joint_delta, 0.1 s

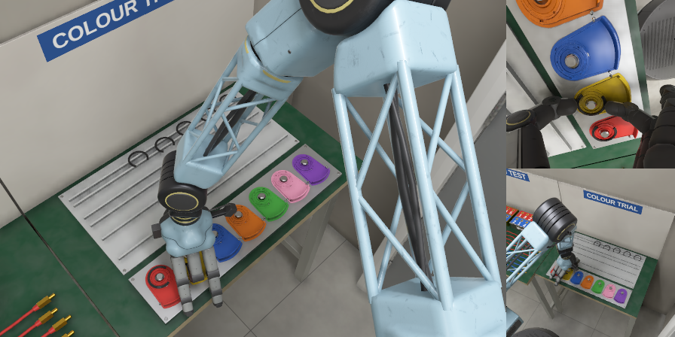R joints 27 54 29 120 -65 23 -110, 594 -15 2, 0 4 -100, -96 28 1, 43, tips 0 -33 154, 30 118 162, 0 33 155, -30 118 163. Torso joints 600. Camera 186 172 951, 44 -38 -81, -58 -81 6

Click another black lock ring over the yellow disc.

R483511479496481484522485t500502503i500499501m500496504r500503497 T498
